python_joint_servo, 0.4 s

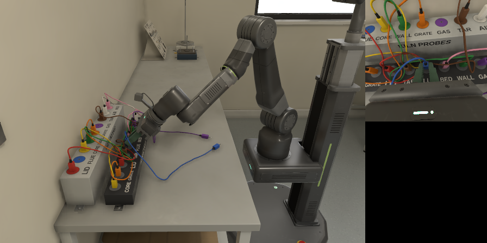R joints -33 35 87 -56 28 77, 673 245 70, 72 -1 -69, -1 -100 0, 13. Torso joints 253. Base. Camera 494 1053 567, -1 -89 -46, -100 1 0
arm.servo_j([-0.569, 0.611, 1.522, -0.976, 0.495, 1.340])
arm.gripper.move(0.013)
torso.move(0.253)
base.move(0.000, 0.000, 0.000)

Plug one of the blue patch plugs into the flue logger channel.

arm.servo_j([-0.566, 0.638, 1.511, -0.939, 0.494, 1.315])
arm.gripper.move(0.000)
